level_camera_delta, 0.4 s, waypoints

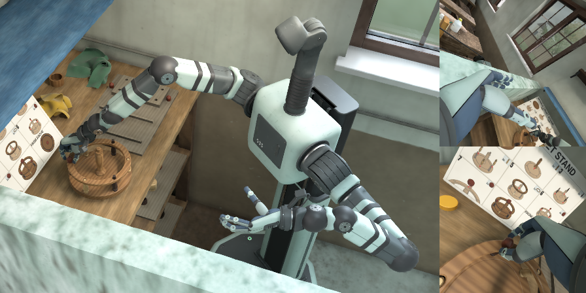R -381 1451 1305, -8 98 -18, -92 0 39, 14, tips 13 21 104, 13 57 105, 5 38 53, -8 36 47. L 145 1107 878, -80 -10 59, 60 -25 76, 81, tips 13 10 103, 18 -89 104, 3 -89 105, -11 -90 102. Base. Camera 1553, 7 72 70, 100 -9 0

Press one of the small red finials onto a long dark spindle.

R500488502499500500498t500502500i499499500m500499510r500498508 L500500500500500500500 B500500500
